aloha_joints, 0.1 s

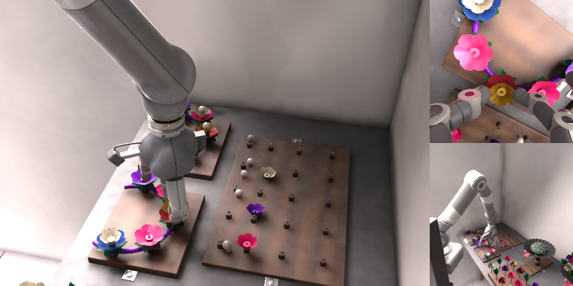R joints 63 33 37 125 -44 39 -85, 435 -213 883, 1 2 -100, 27 96 2, 30, tips 0 -27 176, 30 94 176, 0 26 178, -30 96 175. Torso joints 775. Base. Camera 125 -850 1565, 43 67 -61, 84 -54 0
[1.095, 0.570, 0.644, 2.176, -0.764, 0.672, -1.486, 0.20, 0.000, -0.027, 0.176, 0.030, 0.094, 0.176, 0.000, 0.026, 0.178, -0.030, 0.096, 0.175, 0.775, 0.000, 0.000, 0.000]

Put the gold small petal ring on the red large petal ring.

[1.090, 0.575, 0.638, 2.176, -0.768, 0.665, -1.479, 0.20, 0.000, -0.029, 0.176, 0.030, 0.095, 0.176, 0.000, 0.026, 0.178, -0.030, 0.096, 0.175, 0.775, 0.000, 0.000, 0.000]
